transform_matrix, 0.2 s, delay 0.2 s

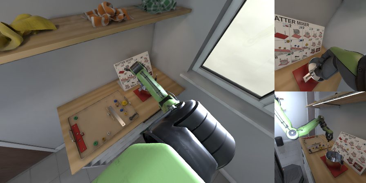R 508 -431 245, 1 0 -100, 42 -91 0, 10, tips 15 33 124, 24 58 126, 6 58 125, -10 44 56. Base. Head -41 53. Camera 106 -49 800, 46 -40 -80, -65 -76 0
matrix: 0.909 0.417 0.005 0.508 0.417 -0.909 0.002 -0.431 0.005 0.001 -1.000 0.245; gripper: 0.010; thumb: 0.015 0.033 0.124; index: 0.024 0.058 0.126; middle: 0.006 0.058 0.125; ring: -0.010 0.044 0.056
base: 0.000 0.000 0.000
head: -0.713 0.919

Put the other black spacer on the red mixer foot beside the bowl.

matrix: 0.893 0.449 0.037 0.508 0.449 -0.893 -0.009 -0.430 0.029 0.025 -0.999 0.227; gripper: 0.000; thumb: 0.017 0.049 0.118; index: 0.022 0.047 0.122; middle: 0.006 0.051 0.122
head: -0.711 0.919
